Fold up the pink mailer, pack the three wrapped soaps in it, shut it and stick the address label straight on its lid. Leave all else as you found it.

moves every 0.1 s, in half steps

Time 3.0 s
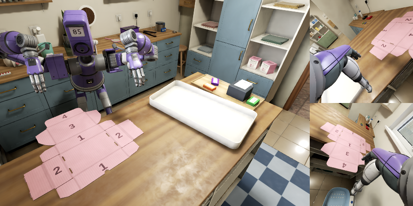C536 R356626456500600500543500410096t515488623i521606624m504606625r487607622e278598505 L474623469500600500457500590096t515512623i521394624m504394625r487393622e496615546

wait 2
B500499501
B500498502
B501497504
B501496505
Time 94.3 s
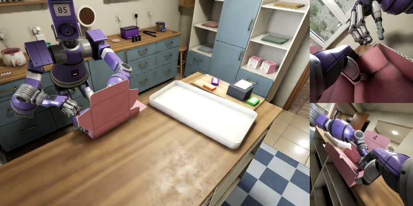C536 R400649428551586503586450489040t515519624i521574625m504575625r487575622e314671459 L418662413479593471568535564021t515478624i520442624m504442625r487442622e452635513

Lt501490499i500506499m500504499r500504498
Lt500489498i500507499m500505499r500503499
Lt500487498i500507498
Lt501485497i500508498m500505499r501503499
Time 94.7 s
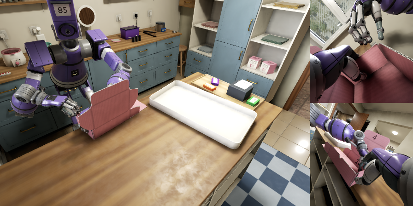C536 R400649428551586503586450489040t515519624i521574625m504575625r487575622e314671459 L418662413479593471568535564017t515476624i521444625m504444625r487443621e452635513

Lt501484496i500508497m500505498
Lt501483496i499509497m500506498
Lt501482496i499510497m501507498
Lt501481495r500503499
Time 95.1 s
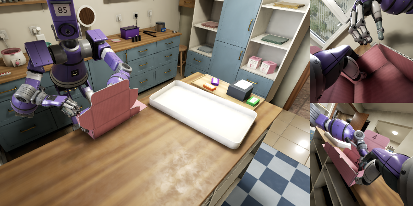C536 R400649428551586503586450489040t515519624i521574625m504575625r487575622e314671459 L418662413479593471568535564013t515474624i521446625m504446625r488445621e452635513

Lt501480495i499512496m501507498
Lt501478493i499513495m500508497
Lt501477493r500503499
Lt501475492i500513495m500508497
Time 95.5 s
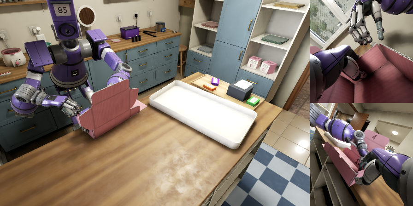C536 R400649428551586503586450489040t515519624i521574625m504575625r487575622e314671459 L418662413479593471568535564010t514473624i520448625m504448625r487446621e452635513

Lt502474492i500513495
Lt502472491i499514495m500508497
Lt502471490i499515494m500509496r501502499
Lt502470489i499516493m501509496
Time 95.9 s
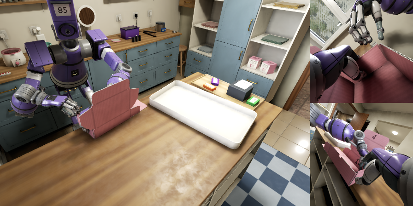C536 R400649428551586503586450489040t515519624i521574625m504575625r487575622e314671459 L418662413480593471568535565007t515473625i524450625m503450625r488447620e452635513

hold
Lt502468487
hold
Lt503466486i498516492m500509495
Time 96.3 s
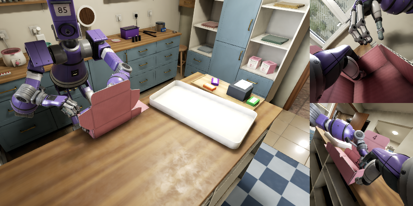C536 R400649428551586503586450489040t515519624i521574625m504575625r487575622e314671459 L419663413480593471568535565006t514472624i521450625m505450625r488447620e452635513

hold
Lt504465486i498517492m500510495r500502499
Lt504464484i498517491
R504504499 Lm502510494
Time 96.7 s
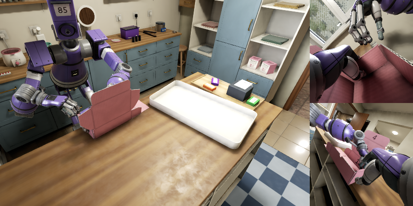C536 R400649428551586503586450489040t515519624i521574625m504575625r487575622e314671459 L418663413479593471568535565005t514471624i520451625m502450625r488447620e452635513

R517514497500498500500 Lt503469488i498514493m502509495r500501500
R525522497 L500502500t503475491i500511495m501507496
R517524497 Lt502479493i499509496m499504498r500500501
R502518498 L500502500t501481495i496508497m501505498
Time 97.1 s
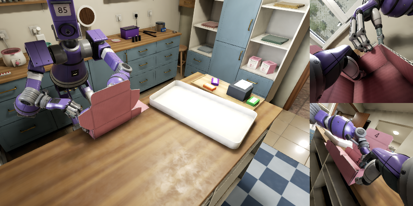C536 R404653427551586503586449490040t515519624i521574625m504575625r487575622e316672460 L418663413479593471568535565006t514471624i522450625m504450625r488447621e452635513

R498516500 Lt501483495i498507497
R498520500m500499500 Lt501485496i499507498m500505498r500502499
R500526500m500497500 Li500506498
R500530500 Lt502486497r500501500
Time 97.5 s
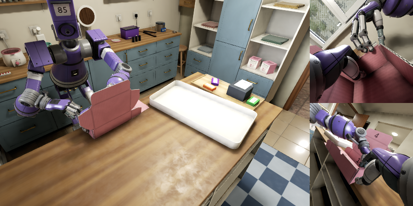C536 R403654427553585502584447491043t515519624i521574625m504579624r487575622e315674462 L418663413480594471568535565007t514472625i521450625m504450625r488447621e452635513

R500534500m500494501 Lt502486496m501504498
R502538500m500491502 Li499505498
R504536501504498509500m499489502
Rm499487502 Lm500503498
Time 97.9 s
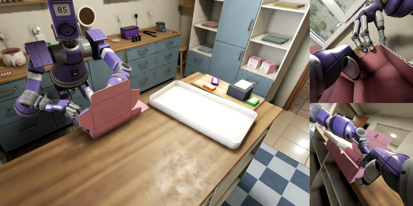C536 R403654427555584501583445491044t515519624i521574625m504582624r487575622e314675463 L418663413480594471568535565007t514472624i521450625m504450626r488447622e452635513

Rm500485502
Rm500483501 Lt502487497
R506536499m500482501
R506542499m500481500
R506546499m500480500
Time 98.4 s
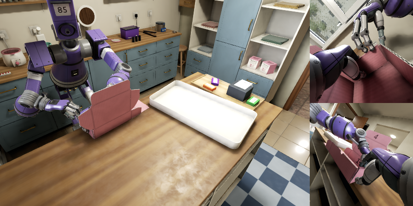C536 R403654427556583500583444492044t515519624i521574625m504581626r487575622e314675463 L418663413480594471568535565008t513472624i520450625m504449625r488447622e452635513

R508550500m500479499
R508554500m499477499
Rm499476498
Rm500475498
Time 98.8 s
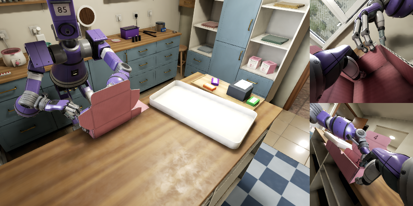C536 R403654427557582500582443492044t515519624i521574625m504582626r487575622e313675464 L418663413480593471568535565008t513472624i520450625m504449625r488447622e452635513

Rm500473497
Rm500472497
R508546500m500471496 Lt502491498i500503499m500502499
R506524501 Lt500498500i500501500m500501500
R504502503 L504502499t500501500i500499500m500499500r500499500
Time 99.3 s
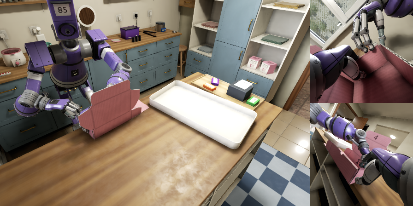C536 R403653427555583501583445492042t515519624i521574625m503578628r487575622e314675463 L418663413480593471568535565010t513474625i521448626m504449626r488447622e452635513

R501482506m502473494e514480472 L510500502500502502500t500501500i500499500m500498500r500498500
R498472508m502476493 L516498503500504502500t500501499i500499499r500497500
R499478506m501491496 Lt500502499i500498499m500498499r500497500
Rm500512502 L504500501498502500500t500503499i500497499m500496499r500496500
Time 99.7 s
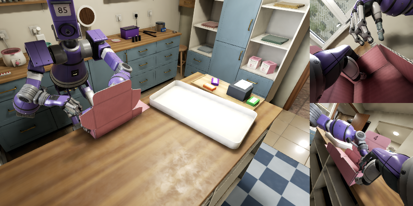C536 R403649429551586503586449491030t515519624i521574625m504554621r487575622e316672459 L420662414478593471569535563016t513477624i521446625m503446625r488443622e452635513

Rm500516503 Lt500503500i499497500
Rm500518503 Lt502497500i500504500m501504500r500505500
Li500504500m500504500r500505500
Li501504500m500502500r500505500
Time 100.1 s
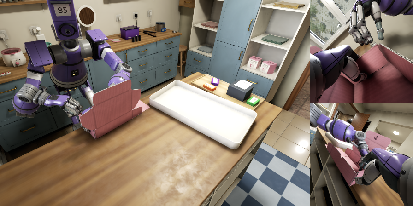C536 R403649429551586503586450491039t515519624i521574625m504573625r487575622e316671459 L420662414479593471569535563016t514477624i521446626m504446626r487445622e452635513

Lt502485497i500505497m500501498r500502499
Lt503469490i499513493m501505496r500504498
Lt505457481i498521488m501510494r501506497
Lt504464483i499521489
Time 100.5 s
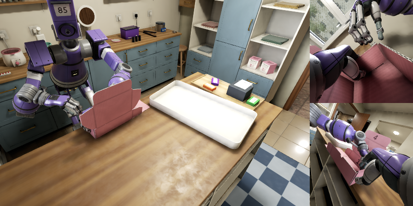C536 R403649429551586503586450491040t515519624i521574625m504574625r487575622e316671459 L420663414479593471569535563004t515467622i521448624m504447623r487447621e452635513

Li498523488m501511495r501506497
hold
hold
Lm499511494
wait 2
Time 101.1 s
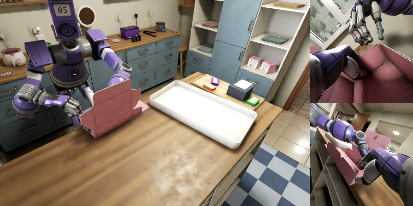C536 R403649429551586503586450491040t515519624i521574625m504574625r487575622e316671459 L420662414479593471569535563004t515467623i521449624m507448624r487447621e452635513

R511512494 Lt503468485i498519490m498510495
R520522490500498500500 L500502500t502475490i498515493m498507496r501505498
R514522491 Lt501482494i499511495m499505497r501504498
R503518496 L500504500t500486496i498509497r501503499
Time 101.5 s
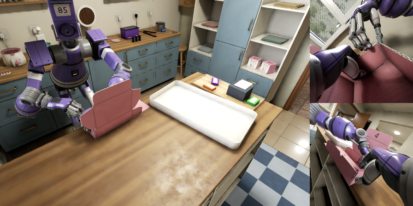C536 R405652427550586504586450491040t515519624i521574625m504574625r487575622e317672459 L420663414479593471569535563004t515468623i524449625m504448624r488447621e452635513

R498516500 Lt499488497i497507497m501504498
R500520500 Lt499490497i498506497r500502499
R500526500 Lt500491498i499507497m500503499
R500530500m499497501 Lt500492498
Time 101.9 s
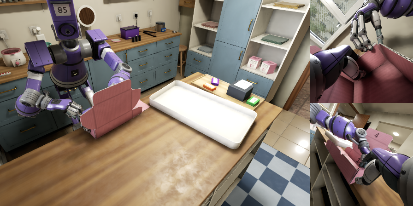C536 R405654427552585503585448492042t515519624i521574625m505578624r487575622e316673461 L420663414479593471569535563006t514469623i521448625m505448624r488447621e452635513

R500534500 Li500506498
R502538500m499493502 Lt500492498
R504536499m499491502 Lt500493498i500505498
Rm499489502 Lm500502499
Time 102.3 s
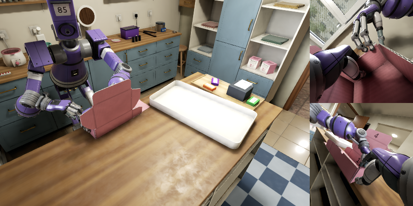C536 R404655427554584502584446492044t515519624i521574625m505581624r487575622e315674462 L420663414479593471569535563007t514470624i521448625m504448624r488447621e452635513

Rm499487502
Rm498486502
R504528499m498485502 Lt500491498m500503498
R498500498m499484501 Lt500487497i499508497m500504498
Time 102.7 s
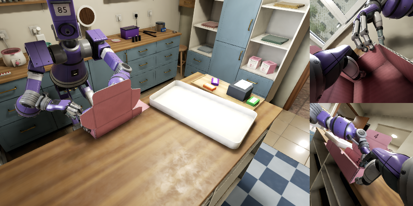C536 R404654428555584502583445492043t515519624i521574625m504580626r487575622e315675462 L420663414479593471569535563007t514470624i521448625m504448624r488447621e452635513

R487468493m499484500 L498500500t500486496
R464458478m500484498 L481500492t500485496i499510497m501506498
R441460468501500504500m501499499e478472475 L460500484500504500500t500484496
R449476469499496506500m501508499 L447500477
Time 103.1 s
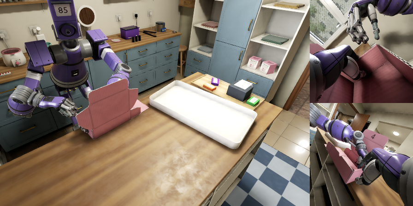C536 R397647424551586503586450492035t515519624i521574625m503564626r487575622e313669457 L416663412478593471570535562006t514470624i520450625m505449624r488447621e450635511

R469484480498494510500m501510500 L456500477500504500500t500487496i500507497m500504498
R481486484495492513500m500507500 L476502487t500495499i500502499m500501499r500501500
R482484486495492513500 L491502496t500500499i500499500m500499500r500499500
R480484486496494511500 Lt500501500i500498500m500498500r500498500
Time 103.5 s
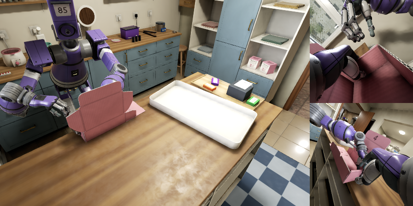C536 R391644420543590503590457498040t515519624i521574625m504574626r487575622e311663452 L410663409478593472571535561008t513471624i520449625m505448624r487447621e445634508

R480486486496494511500 L500494500t500501500i500498500m500498500r500498500
R480488486496492511500 L500456498500494500500t500502500i500497500m500497500r500497500e514472503
R480486486496492511500 L502416500502488500500t501505500i500492500m500493500r500493500e524450505
R482486486496492511500 L509402514502486500500t501509499i500484500m500485500r500491500e534448513
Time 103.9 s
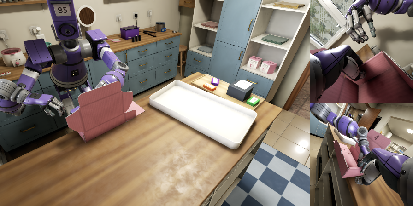C536 R386641416536593503593464504040t515519624i521574625m504574626r487575622e310657447 L410654409479594472569535564014t513474624i520445625m505444624r487443621e448628508

R482488486496494509500 L520410531504484501500t501513500i501480501m500482501r500487500e545454528
R489492492499496506500 L536442554504484501500t501515500i501479500m500481501r500484501e563474553
L550470575502484500500t501517500i501481500m500481500r500481501e575492574
L556490585502486502500t501518500i500482500m500481500r500478500e571504584
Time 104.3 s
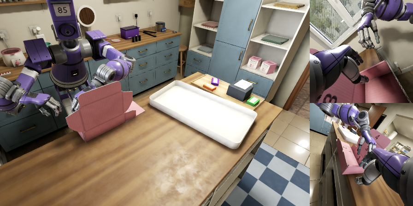C536 R384639415531595503595469508040t515519624i521574625m504574626r487575622e310653445 L417640420483594471560533572055t515491624i521420625m505421625r487424622e461622518

L560496588504486503500t500516500i500482500m500481500r500481500
L563498582504486501500t500516499i500483500m500481500r500480499
R506500501500500502500 L568498577504486501500m500485500r500483500
R531500506496490511500 L575496572504488501500i500492499
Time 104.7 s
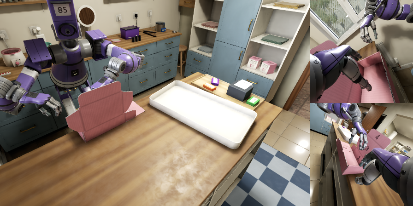C536 R384639415531595503595469507040t515519624i521574625m504574626r487575622e310653445 L431639438485594470552533579096t515511623i521398625m504398626r487399622e473623537

R561500512494480519500 L580498569504488501500i500497499e532494582
R576502515495476524500 L585498566504486501500
R578502516493476525500 L583498562504486501500
R582502517493474525500e578446477 L583498562504486501500t500499500
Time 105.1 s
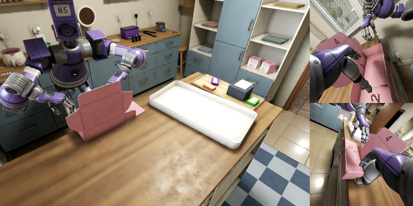C536 R398640418514599502596486524040t515519624i521574625m504574626r487575622e326645438 L449639452488595471543531585096t515513623i521395624m504394626r487393622e479623555

R585506521493476523500e578448485 L583498562502486500500
R586514528495484515500 L584502558502486500500
R585528532498490510500 L588508548504486499500
R566554528 L591526523504484499500
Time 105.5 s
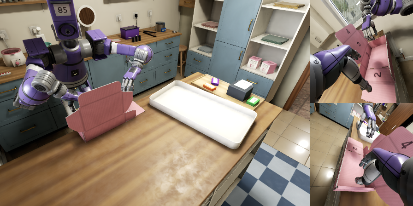C536 R416643423500600500593500538040t515519624i521574625m504574626r487575622e342638437 L468639465491596472533530589096t515511623i521395624m504394626r487393622e480622569

R541578519 L585544495504484501500
R519598508 L575558470504486501500e497516475
R506596501 L558568457502488500500e495518462
R500566500 L520576451500490498500
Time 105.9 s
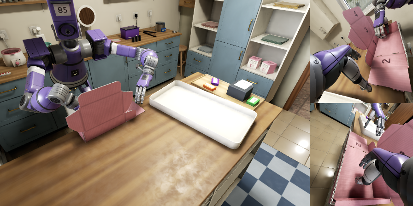C536 R422662425500600500593500538040t515519624i521574625m504574626r487575622e342647441 L484651460493596473524528593096t515512623i521395624m504394626r487393622e480626565

R498538500 L489576453500494498500
R498522500 L482548470
R500518500 L492516490
R500516500 L498502500
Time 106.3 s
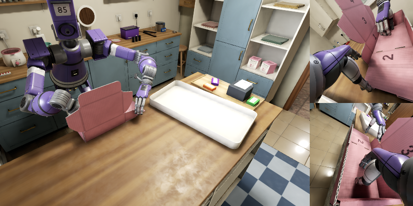C536 R422667425501600500593499538040t515519624i521574625m504574625r487575622e341650442 L482661454494596473522527594096t515512623i521395624m504394626r487393622e478630560

Ri500501500
hold
hold
hold
Rt499501500m500501500 L496504507504512499500
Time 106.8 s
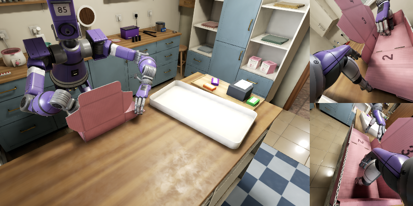C536 R422667426500600500593500538040t515519624i521574625m504574625r487575622e341650442 L482661454494596473522527594096t515512623i521395624m504394626r487393622e478630560

L491508516509526498500
Rt499502501i499502501 L486506520506532499500
R498516500500498500500 L480502518502534500500
L473502511500534500500
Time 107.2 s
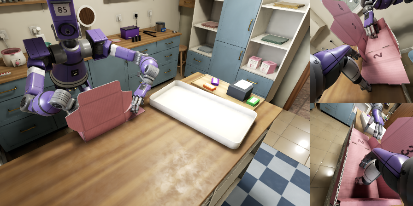C536 R422667426501600499592500538040t515519625i521574626m504575625r487575622e341650442 L478662459490597478544524586096t515512623i520394624m504394626r487393622e478631559

Ri500502500 L469500502500536500500
L466500495502536500500
L464500489502534500500i502501500e494494460
L459502481502532500500i502500500
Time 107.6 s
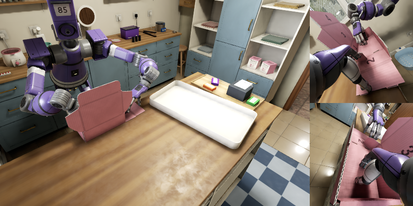C536 R422667426500600499592500538040t515520625i521574625m504575625r487575622e341650442 L470662458484597482565524572096t515511623i521397625m504394626r487393622e477631552

L454502476500528500500
L453502472500518500500
L458502467500510500500i499499500
L468504457r500499499
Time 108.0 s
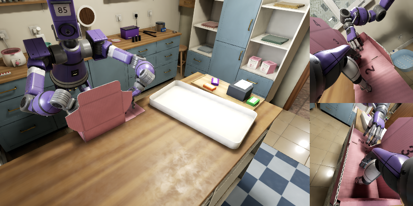C536 R422667426500600499592500538040t515520625i521574625m504575625r487575622e341650442 L460662452482597484574524563096t515511623i521394624m504394626r488395623e474632543

Rt499500499i501502500 L483506452r500498499
L493504466
L500498492r500498499
L503476527
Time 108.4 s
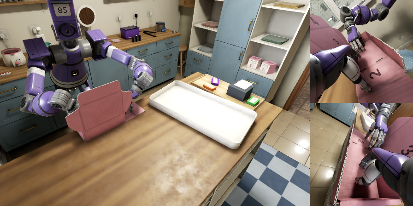C536 R422667425501600499592500538040t515519624i521574625m504574625r487575622e341650442 L459662447482597484574524563096t515511623i521395624m504394626r488394621e471631537

Rt499501500 L503454556e527484557
Rt500507500i500497500m500498500 L502446570e530478571
Rt500514498i500493499m500496499 L497450575
Rt501517497i499491499m500495499 L490466580
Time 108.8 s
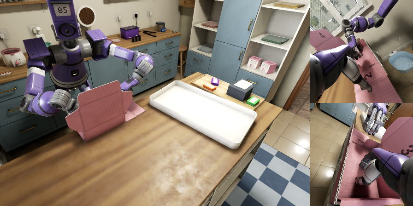C536 R421667425500600499592500538036t515521624i521571625m504572624r487575622e341650442 L458650463483597484574524563096t515511623i521395624m504394626r488393621e477628551

Rt501515497 L485482585r500501501
Rt500509499i500499500m500500501 L480494588
Rt500497501i500503501m500502501 L477504585e505496589
Rt499486503i501510502m500507502 L476516581e499496586
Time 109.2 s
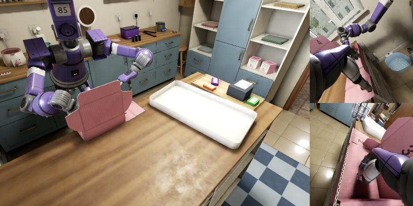C536 R422667426501600500592499538020t516533622i521566624m504569624r487575622e341650442 L454650482483597484574524564096t515511623i521395624m504394626r488394622e480627570

Rt499483503i501512502m500508502 L479534573e494500580
Rt498482503i501513502m500508502 L489562543e491512553
Rt498482502i500511501 L499578514
Rt499483501i500508501m500504501 L520552484
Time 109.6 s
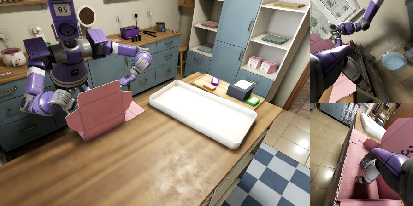C536 R422667426501600500592499538038t515523624i521577625m504575625r487575622e341650442 L452662489482597484573524563096t515511623i521395624m504394626r488394622e478630583

Rt499484501 L536516464
Rt499486501i500503501 L535500450
Ri500502501 L526498444
R498516498i500501501 L514496440r499500499
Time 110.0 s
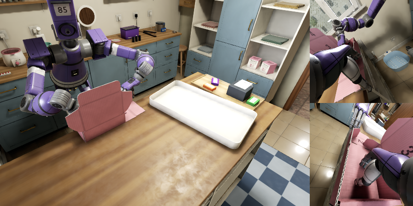C536 R422667426501600500592499538049t515514625i521578626m504577626r487575622e341650442 L459662479482597484574524563096t515511623i521395624m504394626r489394622e478632572

Rt499494500i500500501m500501500 L504496440
Rt499497500 L494498438r498498499e497496442
Rt500499501i500499500m500498500 L486498440
Rt500502501 L477498444
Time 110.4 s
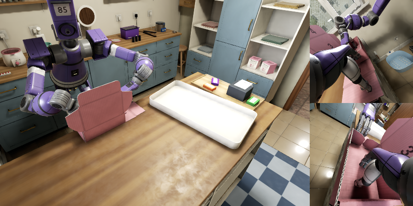C536 R422667426501600500592499538050t515512625i521577626m504577626r487575622e341650442 L456662466482597484574524563096t515511623i521395625m505395626r487393621e478632559

Rt500503501i499498499m500497500 L467502452m499499499
Rt500504500 L455502469r501500500
Rt500506500i499497499 L448502483
Rt500507499 L464502495i501497499
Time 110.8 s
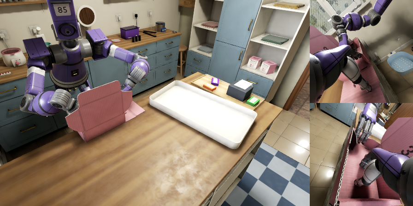C536 R422667426500600499592500538048t515513625i520575625m504575626r487575622e341649442 L447662461482597484574524563096t515511623i520396625m504394625r488393621e476633553

Rt500508499i500497499 Li501497499
Rt500509499i501499500m500499499 Li501497499
Rt500510499
Rt500511499
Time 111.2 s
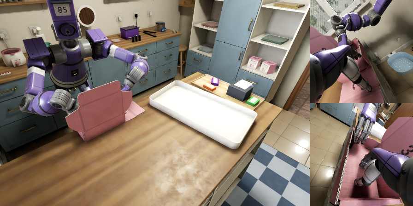C536 R422667425500600499592500538045t515514625i521574625m504575625r487575622e341649442 L447662461482597484574524563096t515511623i521394624m504394625r488393621e476634553

Rt500511499
Rt500511499
Rt500510499
Rt500509499
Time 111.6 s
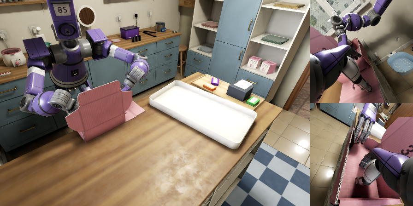C536 R422667425500600499592500538039t515521624i521574625m504574625r487575622e341649442 L447662461482597484574524563096t515511623i521394624m504394625r488393621e476634553

Rm500500501
hold
Rt501504500
Rt501502500i499501501
Rt501501500 Li501500500
Rt501499501
Ri500502501
